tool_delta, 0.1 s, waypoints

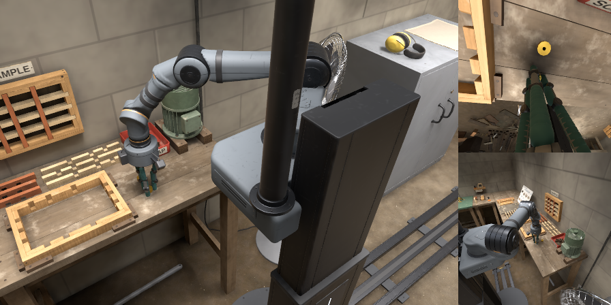R -263 898 897, 0 100 0, 0 0 100, 24. Base. Camera 915, 1 64 77, 100 -1 0

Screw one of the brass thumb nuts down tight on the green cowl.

R500500470499500500495 B500500500
